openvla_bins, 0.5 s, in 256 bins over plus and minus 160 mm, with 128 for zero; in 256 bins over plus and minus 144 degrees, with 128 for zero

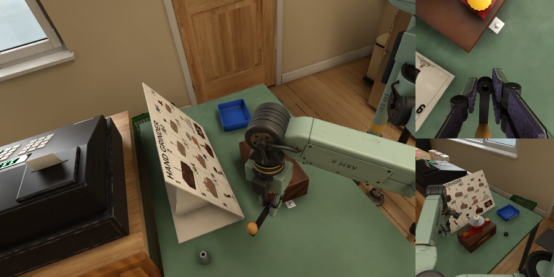R 149 154 626, 17 70 69, 79 32 -53, 19. Base. Camera 672, -17 -70 -69

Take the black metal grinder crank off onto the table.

134 184 158 128 128 128 1 128 128 128
